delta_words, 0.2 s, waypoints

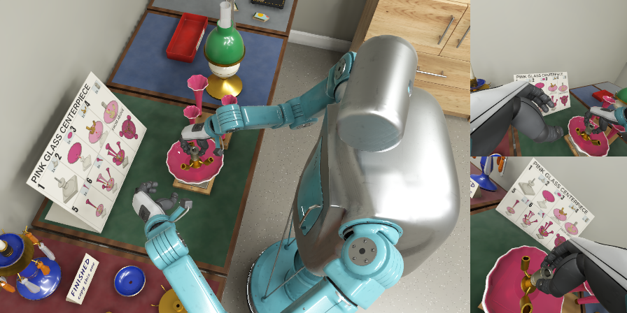R -88 1152 737, -2 100 -3, -94 -1 35, 21, tips 15 26 124, 24 62 126, 6 64 126. L -144 961 493, 29 65 70, 92 0 -38, 40, tips 15 -19 125, 24 -74 126, 6 -75 125. Base. Camera 1308, 3 85 53, 100 -4 0

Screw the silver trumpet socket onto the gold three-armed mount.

R right 1 near 2 cw 24 tipright 1 close 15t504509498i498490497m500495499 L near 1 close 1t500500500i500500500m500500500
